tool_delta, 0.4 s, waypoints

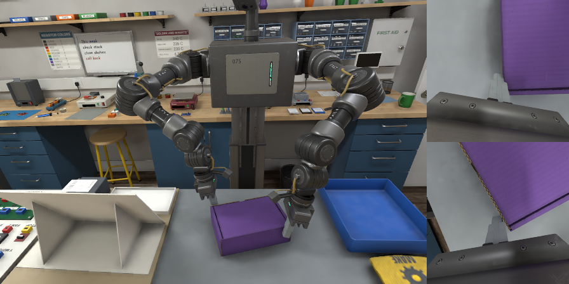R -22 614 661, 23 97 -9, -9 -7 -99, 0. L 199 612 528, -23 97 -7, 7 9 99, 0. Base. Camera 673, -2 47 88, 100 5 0

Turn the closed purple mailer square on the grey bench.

R485555500500500500500 L486555492500500500500 B500500500
